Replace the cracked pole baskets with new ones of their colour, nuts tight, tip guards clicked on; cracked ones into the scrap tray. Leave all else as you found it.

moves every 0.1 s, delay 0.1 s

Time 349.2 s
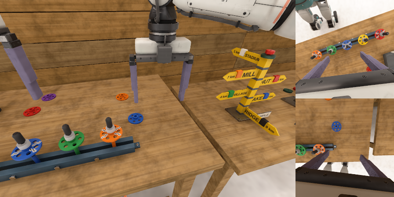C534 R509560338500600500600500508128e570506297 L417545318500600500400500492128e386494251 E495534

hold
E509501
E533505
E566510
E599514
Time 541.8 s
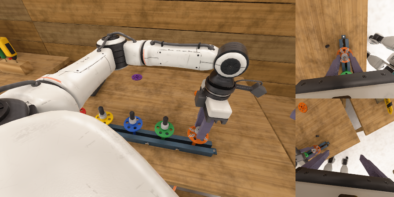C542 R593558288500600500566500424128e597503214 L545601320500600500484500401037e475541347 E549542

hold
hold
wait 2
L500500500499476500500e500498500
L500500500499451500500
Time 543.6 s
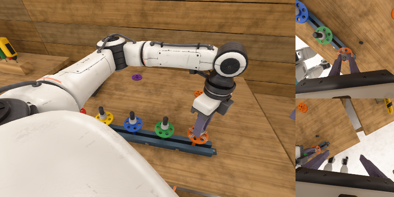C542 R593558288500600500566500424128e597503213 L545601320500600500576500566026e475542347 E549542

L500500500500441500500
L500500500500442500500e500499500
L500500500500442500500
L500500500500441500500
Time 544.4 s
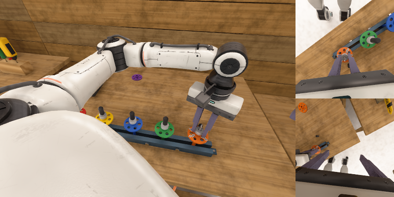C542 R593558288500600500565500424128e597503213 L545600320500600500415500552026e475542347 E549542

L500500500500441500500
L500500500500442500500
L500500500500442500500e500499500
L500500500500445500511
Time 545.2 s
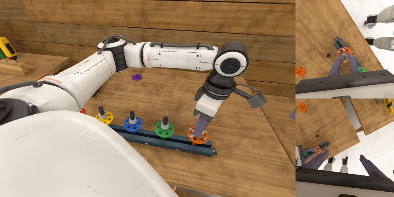C542 R593558288500600500566500424128e597503213 L545601320500600500435500424027e475543347 E549542

L500500500500556500500
L500500500500559500500e501495500
L500500500500559500500
L500500500500558500500
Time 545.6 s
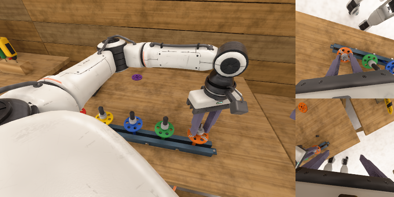C542 R593558288500600500565500424128e597503213 L545600320500600500400500490037e475543347 E549542

L500500500500558500500
L500500500500559500500
L500500500500559500500e500498500
L500500500501558500500
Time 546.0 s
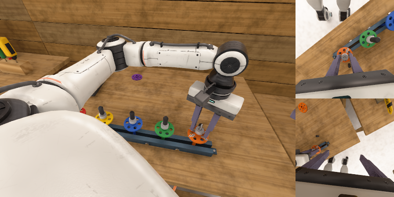C542 R593558288500600500565500424128e597503213 L545600320500600500430500571037e475543347 E549542

L500500500501558500500
L500500500500558500500
L500500500500558500500e500498500
L500500500500558500500
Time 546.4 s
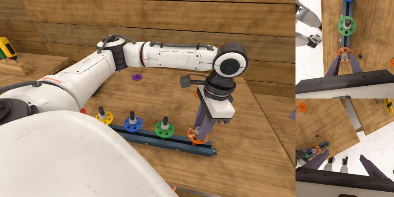C542 R593558288500600500566500424128e597503213 L545601320500600500510500599037e475543347 E549542

L500500500500559500500
L500500500500559500500
L500500500501558500500e501497500
L500500500501558500500
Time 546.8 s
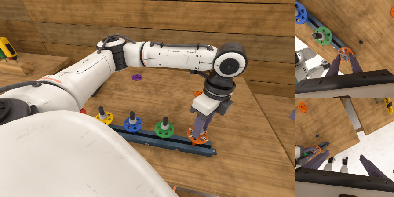C542 R593558288500600500565500424128e597503213 L545601320500600500584500555037e475543347 E549542

L500500500500559500500
L500500500500559500500
L500500500500558500500e500498500
L500500500500558500500
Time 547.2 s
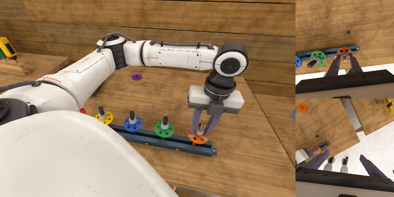C542 R593558288500600500566500424128e597503213 L545600320500600500595500470037e475542347 E549542

L500500500500558500500
L500500500500558500500
L500500500500559500500e501496500
L500500500500555500463
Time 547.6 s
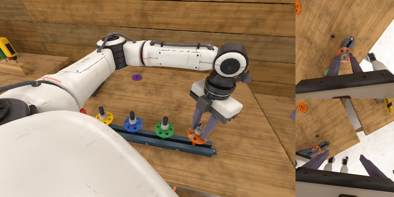C542 R593558288500600500566500424128e597503213 L545601320500600500537500407037e475542347 E549542

L500499501500535500500
L500500500500515500500
hold
L500500500500501500500
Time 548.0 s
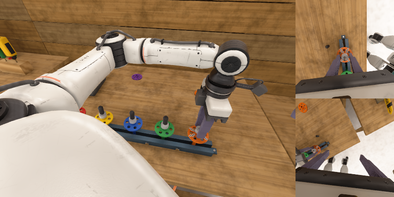C542 R593557288500600500565500424128e597503214 L545600320500600500483500401037e475540347 E549542

hold
hold
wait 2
L500500500500475500500
L500500500500451500500
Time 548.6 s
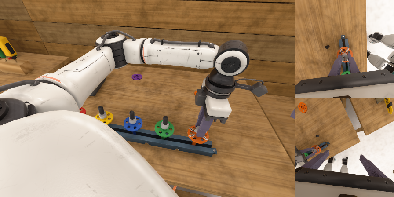C542 R593557288500600500566500424128e597503214 L545600320500600500482500402025e475540347 E549542

L500500500500443500500
L500500500500442500500e500499500
L500500500500441500500
L500500500500441500500
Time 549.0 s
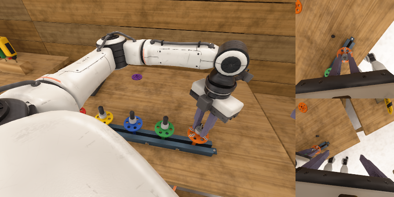C542 R593558288500600500566500424128e597503213 L545600320500600500558500419025e475541347 E549542

L500500500500442500500e500500500
L500500500500442500500
L500500500500441500500
L500500500500441500500e501498500
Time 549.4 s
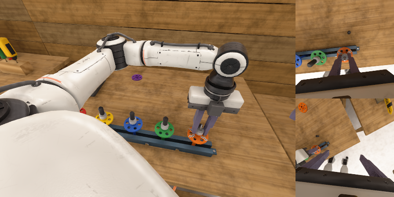C542 R593558288500600500566500424128e597503213 L545601320500600500598500483025e475542347 E549542

L500500500500442500500
L500500500500442500500
L500500500500441500500
L500500500500441500500
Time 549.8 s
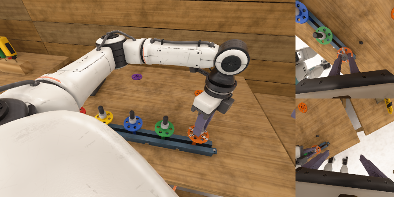C542 R593557288500600500565500424128e597503214 L545600320500600500568500573025e475541347 E549542

L500500500500442500500
L500500500500442500500e500497500
L500500500500441500500
L500500500500441500500
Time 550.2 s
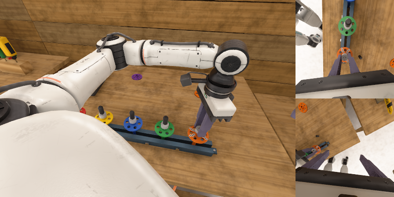C542 R593558288500600500566500424128e597503214 L545600320500600500486500599025e475541347 E549542

L500500500500442500500
L500500500501442500500
L500500500500441500500
L500500500500441500500e500499500
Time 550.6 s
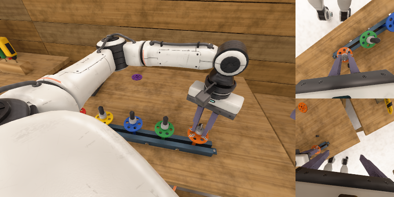C542 R593558288500600500566500424128e597503213 L545600320500600500415500552025e475543347 E549542

L500500500500442501500
L500500500500442500500
L500500500500441500500
L500500500500445500512e501498500
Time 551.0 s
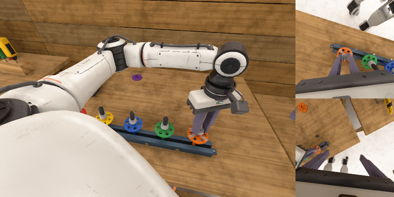C542 R593558288500600500565500424128e597503213 L545601320500600500406500467025e475543347 E549542

L500500500500464500500
L500500500500488500500
L500500500500517500500
L500500500500540500500
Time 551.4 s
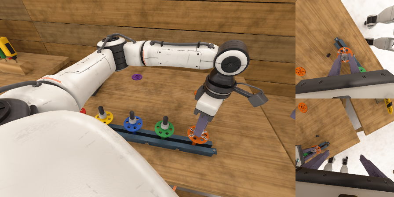C542 R593558288500600500565500424128e597503213 L545600320500600500436500423037e475542347 E549542

L500500500500550500500
L500500500500551500500
L500500500500551500500e500498500
L500500500500551500500
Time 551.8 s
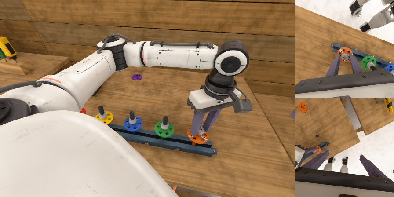C542 R593558288500600500566500424128e597503214 L545600320500600500402500480037e475543347 E549542

L500500500500551500500
L500500500500551500500
L500500501501551500500e501495500
L500500500501551500500
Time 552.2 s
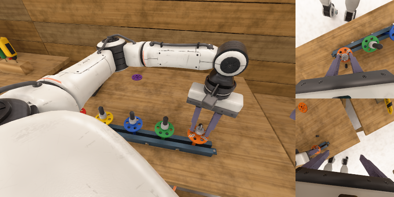C542 R593558288500600500566500424128e597503213 L545600320500600500416500555037e475543347 E549542

L500500500500551500500
L500500500500548501463
L500500500500531500500
L500500500500510500500
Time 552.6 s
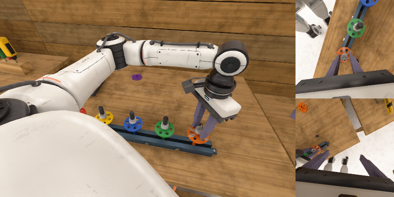C542 R593558288500600500565500424128e597503213 L545600320500600500477500597037e475542347 E549542

L500500500500483500500
L500499500500460500500
L500499500500450500500e500499500
L500498500500448500500
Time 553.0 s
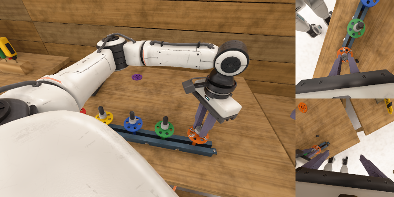C542 R593558288500600500566500424128e597503213 L545600320500600500458500591025e475542347 E549542

L500498500500448500500
L500498500500449500500
L500497500500449500500e501496500
L500497500500449500500
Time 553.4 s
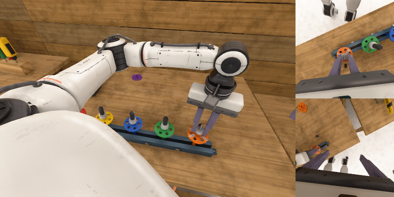C542 R593558288500600500566500424128e597503213 L545600320500600500406500535025e476543347 E549542

L500497500500449500500
L500497500500448500500
L500498499500448500500
L500501499500452500500
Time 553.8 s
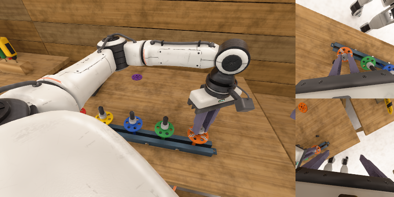C542 R593558288500600500566500424128e597503214 L545599320500600500409500459025e476542347 E549542

L500501500500471500500
L500501500500490500500
hold
L500500500
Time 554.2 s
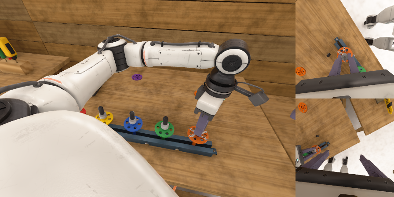C542 R593558288500600500566500424128e597503213 L545599320500600500436500423025e476543347 E549542

L500498500e498496501
L500486500e499491501
L500472500e503485500
Re500500500 L500460500e503475500
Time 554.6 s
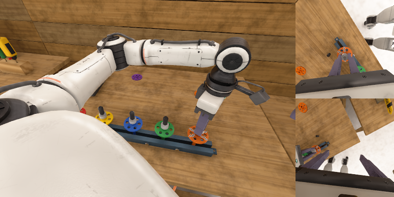C542 R593558288500600500566500424128e597503213 L545597320500600500436500423025e476541347 E549542

L499457504e499463499
L497480516e490473501
L496510528e486497503
L496531532e486512504
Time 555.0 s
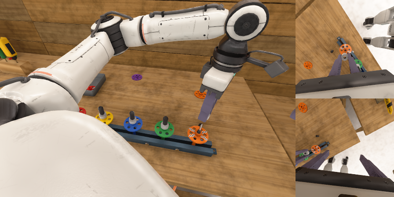C542 R593558288500600500566500424128e597503214 L544583323500600500436500423025e475530347 E549542

L496540531
L496543530
L496544529
L496545525
